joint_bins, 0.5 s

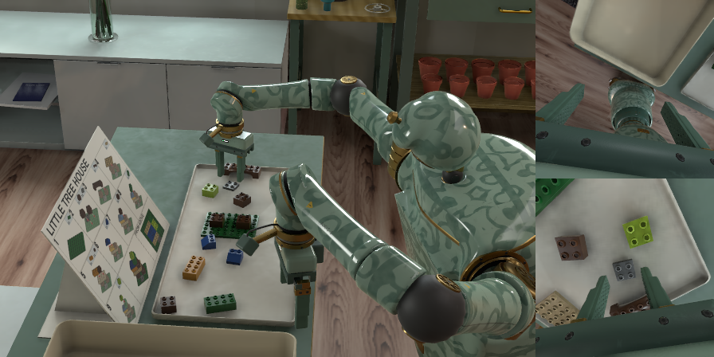R joints 111 84 -101 75 -120 102 -94, 457 -624 835, 0 1 -100, 79 -61 0, 46. L joints 143 39 -99 106 162 -118 107, 462 164 1059, 0 0 -100, 0 -100 0, 110. Torso joints 190. Base. Camera 720 1307 2002, -16 -84 -52, -98 18 1

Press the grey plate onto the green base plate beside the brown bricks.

117 126 126 126 139 111 135 107 128 128 128 128 128 128 128 255 128 128 128 128
